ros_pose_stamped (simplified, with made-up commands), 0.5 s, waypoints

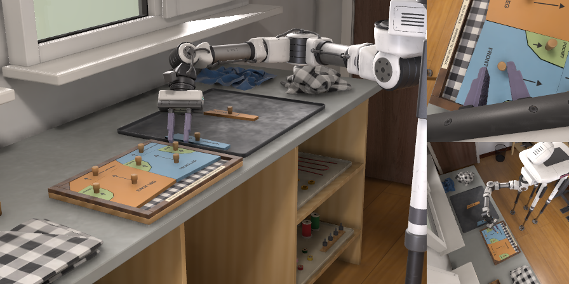R 697 301 86, -28 55 -79, 89 46 0, 28. Base. Camera -329 1658 670, 53 -78 -33, -83 -55 -3
pose: {position: {x: 0.6973, y: 0.3013, z: 0.0855}, orientation: {x: -0.491, y: -0.807, z: -0.171, w: 0.279}}
gripper: {position: 0.0278}
base: {forward: 0.0000, left: 0.0000, turn_left: 0.000}

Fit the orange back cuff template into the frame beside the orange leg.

pose: {position: {x: 0.7393, y: 0.1244, z: 0.0976}, orientation: {x: -0.605, y: -0.723, z: -0.214, w: 0.254}}
